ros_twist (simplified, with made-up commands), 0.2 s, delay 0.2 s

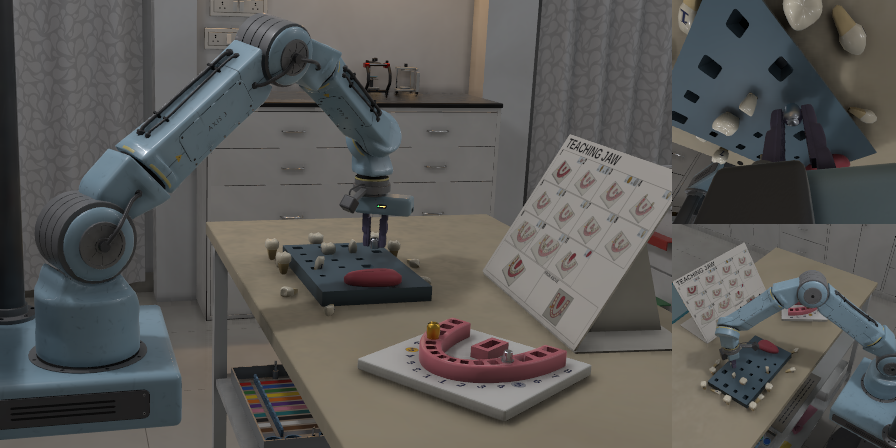R 577 296 59, 1 1 -100, 86 -51 1, 18. Base. Camera 41 -1372 494, 26 94 -23, 96 -26 3

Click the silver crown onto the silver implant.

twist: {linear: {x: 0.001, y: -0.197, z: 0.030}, angular: {x: -0.01, y: 0.00, z: -0.18}}
gripper: {position: 0.015}
cmd_vel: {linear: {x: 0.000, y: 0.000}, angular: {z: 0.00}}
